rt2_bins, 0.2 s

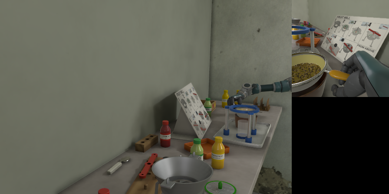R 584 -79 84, -17 61 -77, 71 62 34, 0, tips 15 21 124, 20 30 91, 5 33 87, -9 30 83, -19 33 84. Base. Camera 218 1755 540, 48 -86 -20, -88 -48 -1

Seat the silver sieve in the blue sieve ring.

0 128 128 145 128 128 128 255 128 128 128 127 129 128 128 128 128 128 128 127 128 128 126 128 128 128
